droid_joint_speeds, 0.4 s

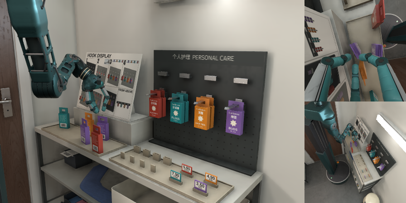R joints -76 14 97 -56 -104 -116, 282 313 146, 20 -17 -96, -96 15 -22, 24, tips 0 -20 152, 17 10 152, -18 10 153. Torso joints 840. Base. Camera 265 -838 427, 22 95 -21, 97 -23 0

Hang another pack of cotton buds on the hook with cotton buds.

[0.02, -0.04, -0.05, 0.03, 0.08, 0.08, 0.84, 0.000, 0.000, 0.000, 0.000, 0.000, 0.000, 0.000, 0.000, 0.000, 0.000, 0.000, 0.000, 0.000]
